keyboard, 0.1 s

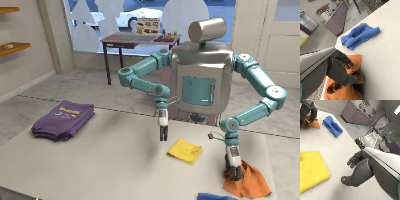R 46 686 876, 0 100 0, -9 0 -100, 40, tips 15 19 124, 21 75 125, 4 74 125. L 338 786 706, 0 100 0, -12 0 99, 32, tips 15 -23 124, 21 -70 125, 4 -70 125. Base. Camera 1618, -2 48 88, 100 4 0

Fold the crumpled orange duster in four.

L> x6 thumb 1 -3 -1 index 0 1 -1
